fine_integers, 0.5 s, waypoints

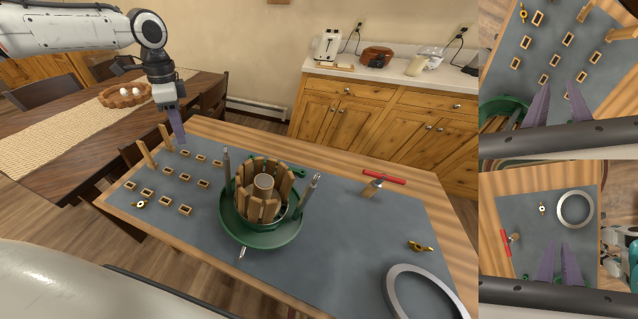R 380 -330 313, 0 0 -100, -93 36 0, 12. L 483 314 207, 0 -1 -100, 83 56 0, 32. Base. Head 17 46. Camera 147 24 521, 67 21 -72, 29 -96 0
37984,-32980,31336,17822,-25854,-41,1162,48253,31372,20725,14651,27761,-98,3204,0,0,0,2989,8004

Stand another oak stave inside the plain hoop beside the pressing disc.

37969,-33007,31324,17821,-25851,-32,1162,47779,46132,18920,21969,22478,-37,3204,-1,-2,0,2989,8004
